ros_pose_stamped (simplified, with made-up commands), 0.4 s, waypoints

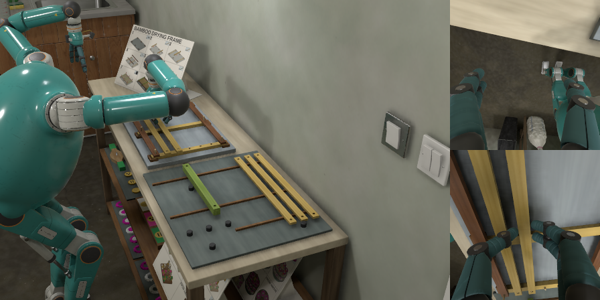R 467 -35 59, 4 -4 -100, 98 -19 5, 21, tips 0 -19 145, 12 18 146, -12 19 146. L 291 404 190, 0 0 -100, 0 -100 0, 126, tips 0 75 145, 12 -74 147, -12 -74 147. Base. Camera -269 -1778 958, 45 75 -48, 86 -51 0
right_pose: {position: {x: 0.4675, y: -0.0347, z: 0.0590}, orientation: {x: 0.771, y: 0.636, z: 0.004, w: 0.028}}
right_gripper: {position: 0.0209}
right_thumb: {thumb_x: 0.0000, thumb_y: -0.0194, thumb_z: 0.1445}
right_index: {index_x: 0.0115, index_y: 0.0179, index_z: 0.1463}
right_middle: {middle_x: -0.0115, middle_y: 0.0191, middle_z: 0.1463}
left_pose: {position: {x: 0.2907, y: 0.4041, z: 0.1903}, orientation: {x: -1.000, y: 0.000, z: 0.000, w: 0.002}}
left_gripper: {position: 0.1261}
left_thumb: {thumb_x: 0.0000, thumb_y: 0.0751, thumb_z: 0.1454}
left_index: {index_x: 0.0115, index_y: -0.0740, index_z: 0.1466}
left_middle: {middle_x: -0.0115, middle_y: -0.0740, middle_z: 0.1466}
base: {forward: 0.0000, left: 0.0000, turn_left: 0.000}

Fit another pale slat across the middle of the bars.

right_pose: {position: {x: 0.4806, y: -0.1038, z: 0.0924}, orientation: {x: 0.770, y: 0.638, z: 0.005, w: 0.028}}
right_gripper: {position: 0.0243}
right_thumb: {thumb_x: 0.0000, thumb_y: -0.0209, thumb_z: 0.1450}
right_index: {index_x: 0.0115, index_y: 0.0200, index_z: 0.1463}
right_middle: {middle_x: -0.0115, middle_y: 0.0201, middle_z: 0.1463}
left_pose: {position: {x: 0.2906, y: 0.4040, z: 0.1904}, orientation: {x: -1.000, y: 0.000, z: 0.000, w: 0.002}}
base: {forward: 0.0000, left: -0.0001, turn_left: 0.000}
